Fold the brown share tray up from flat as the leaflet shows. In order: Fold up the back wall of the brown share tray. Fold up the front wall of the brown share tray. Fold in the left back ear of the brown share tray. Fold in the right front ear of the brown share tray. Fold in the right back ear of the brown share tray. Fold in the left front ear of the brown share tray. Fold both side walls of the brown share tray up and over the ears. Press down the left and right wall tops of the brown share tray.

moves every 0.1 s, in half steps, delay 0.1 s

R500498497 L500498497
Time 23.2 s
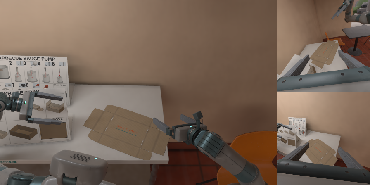C548 R543709405460552576592522534128e629733338 L419732428591539517516507402128e324774379

R500496497 L500496497
R500486497e499490502 L500488497e502490501
R500474497e499478502 L500474497e502476501
R500460497e500464500 L500460497e502462501
R500450497e499452504 L500448497e500450503
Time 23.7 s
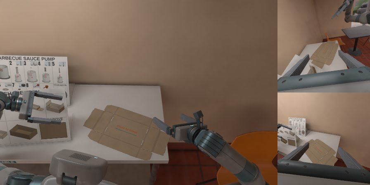C548 R543707405460552576592522534128e628732338 L419730428591539517516507402128e324772379

R500438497e498444509 L500438497e500440507
R500436497e497442510 L498436499e500440507
R500440497e498446509 L498440499e499444504
R500444497e499448504 L500444497e500448503
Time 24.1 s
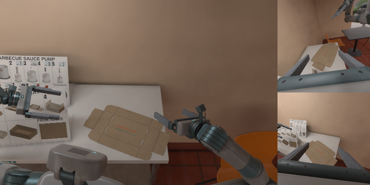C548 R543698405460552576592522534128e628722339 L419721428591539517516507402128e324763380

R500448497e499452502 L500448497e502450501
R500448497e500450500 L500448497e502450501
R500450497e500452500 L500450497e503452500
R500448497e500450500 L501448498e502450501
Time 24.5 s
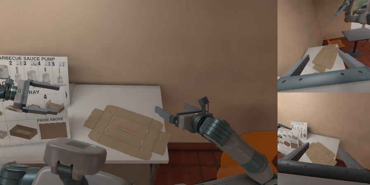C548 R543689405460552576592522534128e628714339 L419712428591539517516507402128e324754380

R500446497e499450502 L501446498e502448501
R500444497e499448502 L500444497e500446500
R500444497e499448502 L500444497e500446500
R500444497e499446502 L500444497e500446500
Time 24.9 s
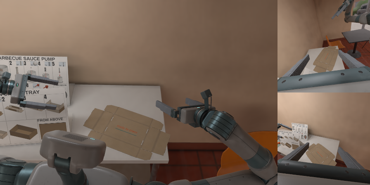C548 R543680405460552576592522534128e628705339 L419703428591539517516507402128e324745380

R500444497e499446502 L500444497e502446501
R500442497e499446502 L500442497e502446501
R500442497e499446502 L500442497e502446501
R500444497e500448500 L500446497e502446501
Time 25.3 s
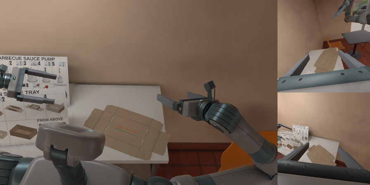C548 R543671405460552576592522534128e628695339 L419693428591539517516507402128e324736380

R500452497e500452497 L500452497e501452498
R500462497e502460491 L500462497e504462495
R500476497e502476494 L500476497e504476495
L500488497
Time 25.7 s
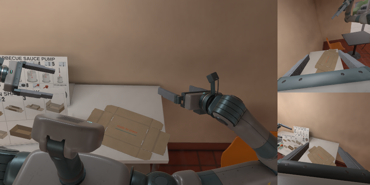C548 R543662405460552576592522534128e628687338 L419685428591539517516507402128e324727379

hold
hold
B500500499
B498500489
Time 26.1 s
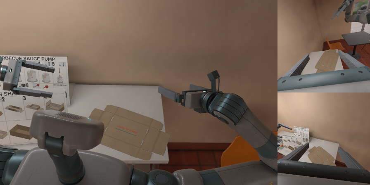C548 R543661405460552576592522534128e629685338 L419684428591539517516507402128e325726379

B493501472
B489502456
B487502446
R500496493 B487502444
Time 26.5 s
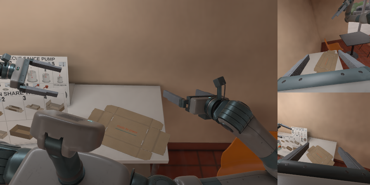C548 R549661397466552578594522527128e630685323 L427684429592539510508507401128e330726386

B488502451
B492501466
B497500484
hold
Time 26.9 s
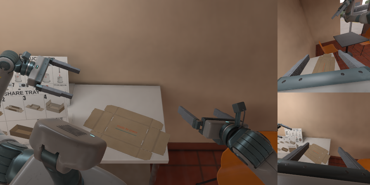C548 R560661378477551583597522513128e629685295 L444684427592539498494507400128e341726399

hold
hold
hold
hold
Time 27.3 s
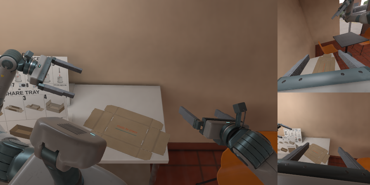C548 R561661378477552583597522513128e629685294 L445684428592539497494507400128e342726400

hold
hold
hold
R497500518494502501491 L520510530497492508491
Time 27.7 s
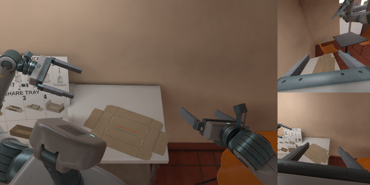C548 R561661378478552583597522513128e630685294 L445684427592539497494507400128e342726400

R493502537490502503483 L542522558492486514483
R487510555485504504500 L562534581489480522500
R483520567484504505491 L569542588488478523491e554468568
R475530571484504505500 L574546585489476524500
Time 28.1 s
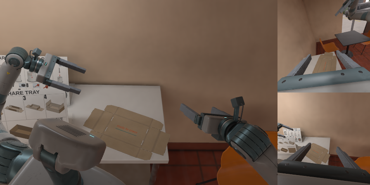C548 R560662383478555580597524511111e629684303 L451687435589545501499503400111e345722406

R469538572484506505492 L576550576489476524492
R460550570484506505500 L577554567491476523500
R455560571484506505491 L578558563491476523491
R448570574485504504500 L579562558491476523500
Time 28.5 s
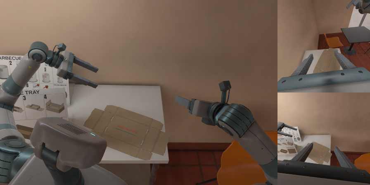C548 R555668396478563575596528505094e626684320 L464696449581557508512497401094e356718417

R444578573485504504492 L581564555488476523492
R439586569485504504500 L579568548488476523500
R434592563484504505491 L578570543489476524491
R430598555484504505500 L575572536489478524500
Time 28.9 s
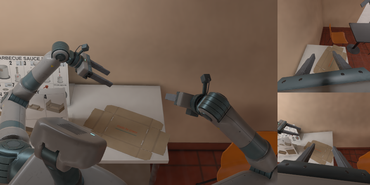C548 R546681409478569569595530500077e619690336 L477707459571569514526492404077e371717425

R428600551484504505492 L573572532489478524492
R427604545484504505500 L571574528491476523500
R427606541485504504491 L568576526491476523491
R427608535485506504500 L565576520491476523500e596510514
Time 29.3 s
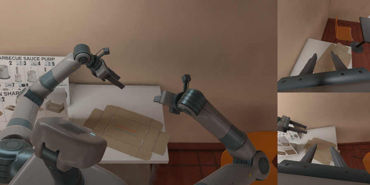C548 R534699419477575562594533494060e611699348 L490720465559579517539490408060e386717430

R427608531484506505492 L561576518489478524492
R428608526484504505500 L559576514489478524500
R431608523484504505491 L556578514489478524491
R435608521485504504500 L553578512489478524500
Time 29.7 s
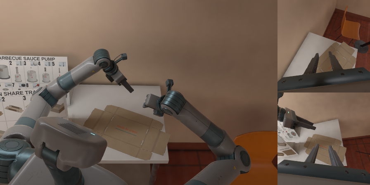C548 R522718425477581555593535488043e601710357 L501733469545588518552491415043e402718433

R436608520486504505492 L550578510489478522492
R439606519485504506500 L548576508489476522500
R440606518484504505491 L547578507491476523491
R444606518484506505500 L547576507491478523500
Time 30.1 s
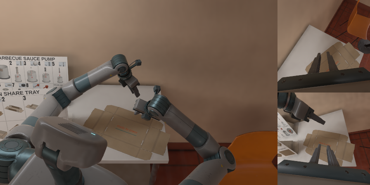C548 R511736429476585547592536483026e592721361 L510747471530594516564493423026e417718433

R447606518484506505492 L544578508489478524492
R450606518484504505500 L542578507489478524500
R453604517485504504492 L541576508491478523492
R454606518485504504500 L542576507491478523500
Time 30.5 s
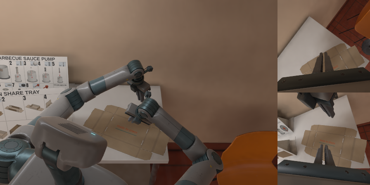C548 R502755433474588539590537476008e583730362 L518761473514598512574498433008e433717431

R459600519486504505500 L540572507490480520500
R470570513489504504500 L526550505494486515500
hold
L501504498
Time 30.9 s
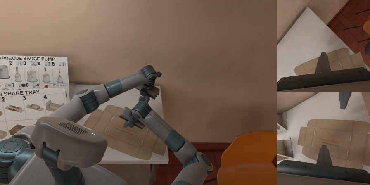C548 R495772436473591531588537471000e575738363 L525774475500600506581504442000e451713426

R497500498
hold
hold
hold
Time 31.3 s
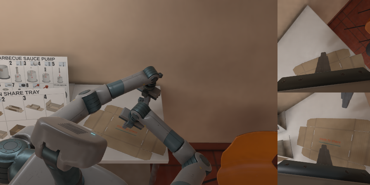C548 R495773436472591531588537470000e574738363 L525774475499600507582505443000e453713426

hold
R500496497 L498496496
hold
hold
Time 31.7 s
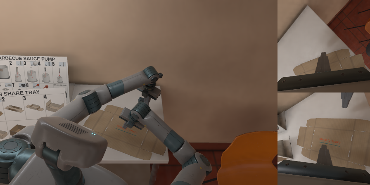C548 R495773436472591531588537470000e574738362 L525774475499600507582505443000e453713426

hold
hold
R498522496 L498508496
R498548496 L498520496
R498574496501500498500 L498536496
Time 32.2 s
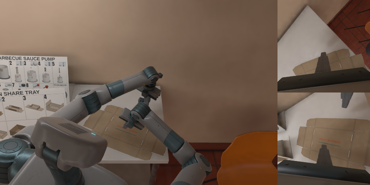C548 R495775436472591531588537470000e574738362 L525775475499600507582505443000e452713426

R498580496 L500546497500498500500
R498570496 L500552497
R504552495 L500552497
R527528487 L498548499
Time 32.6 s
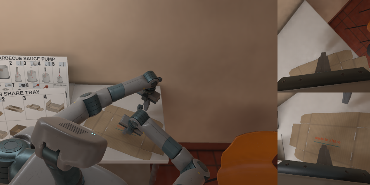C548 R495788436473591531588537470000e573744358 L525783474499600507582505443000e453716424

R551512478 L498542499
R573504469 L497532498
R577504467 L500522497
R558504476 L500512497
